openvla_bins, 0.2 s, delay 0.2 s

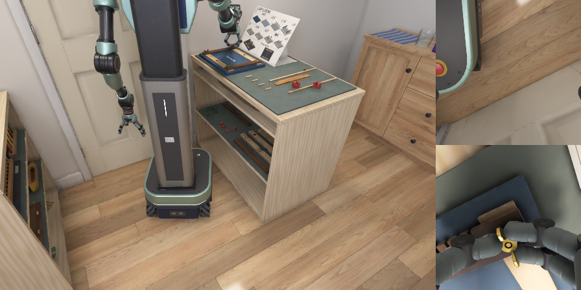R 106 -688 1881, -1 79 62, 99 -6 9, 5, tips 0 -14 129, 12 5 129, -12 12 131. L -538 -77 1680, -6 78 62, -100 -7 -2, 126, tips 0 75 145, 12 -74 147, -12 -74 147. Base. Camera 1480, 0 -78 -62

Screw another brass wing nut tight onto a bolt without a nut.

128 128 128 128 188 176 0 128 129 128 128 128 128 128 128 128 128 128 128 128 128 128 255 128 128 128 128 128 128 128 128 128 128 128 128
